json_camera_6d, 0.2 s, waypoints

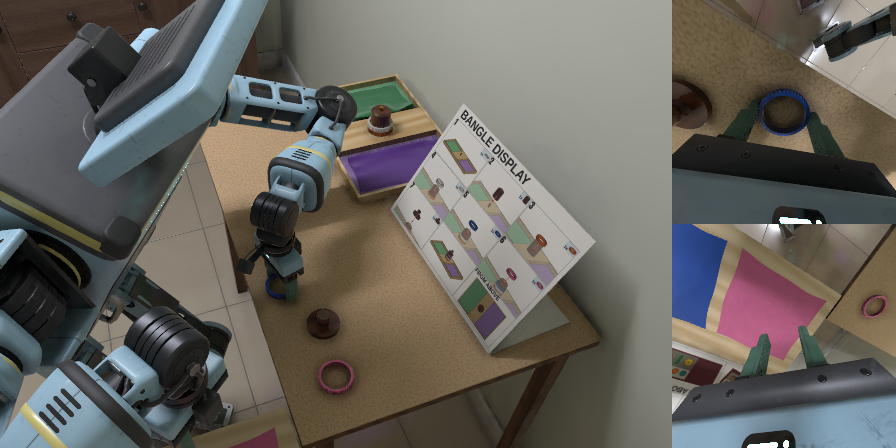R -189 278 821, 0 68 73, 48 -64 60, 40. L -114 124 1249, -1 68 73, -58 -60 55, 67. Base. Camera 1011, 1 -68 -73
{"right": {"position": [-0.189, 0.278, 0.821], "rotation": [-0.877, -0.355, 0.324, 0.480, -0.643, 0.596], "gripper": 0.040}, "left": {"position": [-0.114, 0.124, 1.249], "rotation": [-0.816, 0.418, -0.399, -0.578, -0.601, 0.552], "gripper": 0.067}, "base": [0.000, 0.000, 0.000]}

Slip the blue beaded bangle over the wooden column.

{"right": {"position": [-0.188, 0.278, 0.821], "rotation": [-0.877, -0.355, 0.324, 0.480, -0.643, 0.596], "gripper": 0.040}, "left": {"position": [-0.114, 0.123, 1.248], "rotation": [-0.816, 0.418, -0.399, -0.578, -0.601, 0.552], "gripper": 0.059}, "base": [0.000, 0.000, 0.000]}
